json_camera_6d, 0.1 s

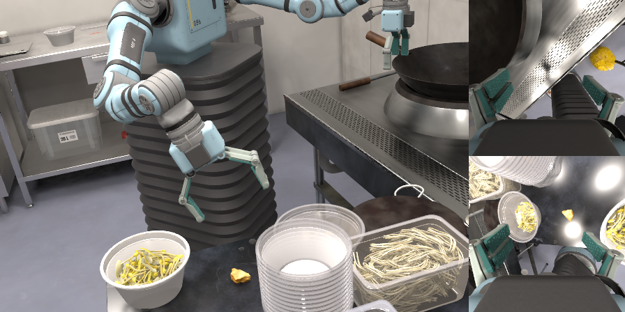R -1 82 891, 51 81 29, -86 50 13, 120. L 439 -259 1379, 12 89 45, -51 44 -74, 120. Camera 1409, -12 -89 -45
{"right": {"position": [-0.001, 0.082, 0.891], "rotation": [0.039, 0.321, -0.946, -0.858, 0.496, 0.133], "gripper": 0.120}, "left": {"position": [0.439, -0.259, 1.379], "rotation": [0.854, 0.138, -0.502, -0.506, 0.443, -0.740], "gripper": 0.120}}

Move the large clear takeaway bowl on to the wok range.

{"right": {"position": [0.029, 0.081, 0.903], "rotation": [0.024, 0.352, -0.936, -0.856, 0.491, 0.162], "gripper": 0.120}, "left": {"position": [0.439, -0.259, 1.379], "rotation": [0.854, 0.139, -0.501, -0.506, 0.442, -0.740], "gripper": 0.120}}
